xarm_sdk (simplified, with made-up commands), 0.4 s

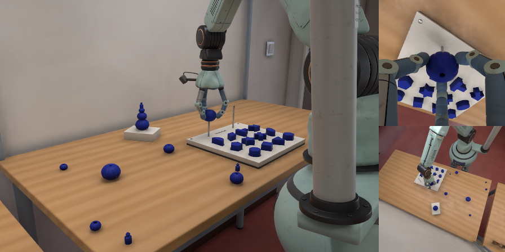R 449 -165 101, 0 0 -100, 4 -100 0, 43, tips 0 -29 146, 26 15 146, -26 15 146. Base. Camera -219 616 365, 67 -69 -29, -72 -70 0
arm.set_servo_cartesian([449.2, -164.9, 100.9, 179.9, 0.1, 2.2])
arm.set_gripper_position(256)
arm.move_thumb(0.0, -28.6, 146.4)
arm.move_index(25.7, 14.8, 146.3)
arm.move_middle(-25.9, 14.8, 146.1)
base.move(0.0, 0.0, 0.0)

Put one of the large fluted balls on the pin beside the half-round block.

arm.set_servo_cartesian([449.3, -164.8, 57.7, 179.9, 0.0, 2.2])
arm.set_gripper_position(169)
arm.move_thumb(0.0, -20.4, 143.7)
arm.move_index(14.9, 8.6, 142.7)
arm.move_middle(-15.7, 8.8, 142.6)
